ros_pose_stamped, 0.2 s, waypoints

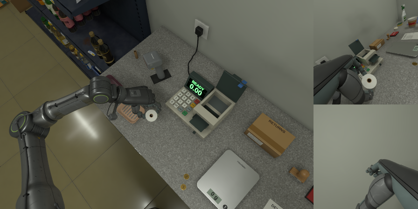R 693 38 718, 56 81 14, 83 -56 -4, 114, tips 18 -13 147, 25 124 148, 5 125 149, -15 125 145, -33 123 122. L 543 429 156, 2 -21 -98, -89 44 -12, 27, tips 18 -25 148, 18 -86 149, 7 -54 74, -12 -51 67, -26 -50 61. Camera 396 116 960, 22 36 -91, 72 -68 -10
right_pose: {position: {x: 0.6930, y: 0.0376, z: 0.7179}, orientation: {x: -0.588, y: -0.292, z: -0.660, w: 0.365}}
right_gripper: {position: 0.1142}
right_thumb: {thumb_x: 0.0178, thumb_y: -0.0126, thumb_z: 0.1470}
right_index: {index_x: 0.0251, index_y: 0.1241, index_z: 0.1484}
right_middle: {middle_x: 0.0047, middle_y: 0.1246, middle_z: 0.1491}
right_ring: {ring_x: -0.0149, ring_y: 0.1251, ring_z: 0.1447}
right_little: {little_x: -0.0334, little_y: 0.1230, little_z: 0.1224}
left_pose: {position: {x: 0.5432, y: 0.4295, z: 0.1563}, orientation: {x: 0.520, y: -0.847, z: 0.098, w: 0.046}}
left_gripper: {position: 0.0266}
left_thumb: {thumb_x: 0.0179, thumb_y: -0.0253, thumb_z: 0.1475}
left_index: {index_x: 0.0182, index_y: -0.0859, index_z: 0.1486}
left_middle: {middle_x: 0.0074, middle_y: -0.0536, middle_z: 0.0744}
left_ring: {ring_x: -0.0121, ring_y: -0.0510, ring_z: 0.0668}
left_little: {little_x: -0.0259, little_y: -0.0497, little_z: 0.0608}

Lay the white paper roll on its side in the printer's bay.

right_pose: {position: {x: 0.6930, y: 0.0363, z: 0.7180}, orientation: {x: -0.587, y: -0.292, z: -0.661, w: 0.365}}
left_pose: {position: {x: 0.6058, y: 0.4144, z: 0.1685}, orientation: {x: 0.542, y: -0.837, z: 0.067, w: -0.033}}
left_gripper: {position: 0.0114}
left_thumb: {thumb_x: 0.0192, thumb_y: -0.0442, thumb_z: 0.1435}
left_index: {index_x: 0.0203, index_y: -0.0676, index_z: 0.1446}
left_middle: {middle_x: 0.0074, middle_y: -0.0533, middle_z: 0.0750}
left_ring: {ring_x: -0.0122, ring_y: -0.0514, ring_z: 0.0664}
left_little: {little_x: -0.0254, little_y: -0.0497, little_z: 0.0609}
